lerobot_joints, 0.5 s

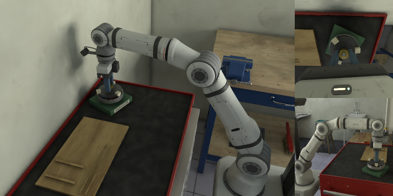R joints 8 30 58 0 92 167, 658 -81 86, -1 0 -100, 10 -100 0, 31. Torso joints 327. Base. Camera 272 709 708, 21 -75 -62, -96 -28 0
{"j1.pos": 7.6, "j2.pos": 30.5, "j3.pos": 58.1, "j4.pos": -0.1, "j5.pos": 91.8, "j6.pos": 166.7, "grip.pos": 28, "t1.pos": 326.9, "forward.pos": 0.0, "left.pos": 0.0, "turn_left.pos": 0.0}

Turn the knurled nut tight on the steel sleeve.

{"j1.pos": 7.6, "j2.pos": 30.5, "j3.pos": 57.7, "j4.pos": 0.0, "j5.pos": 91.9, "j6.pos": 162.5, "grip.pos": 41, "t1.pos": 327.0, "forward.pos": -0.2, "left.pos": 0.1, "turn_left.pos": 0.0}
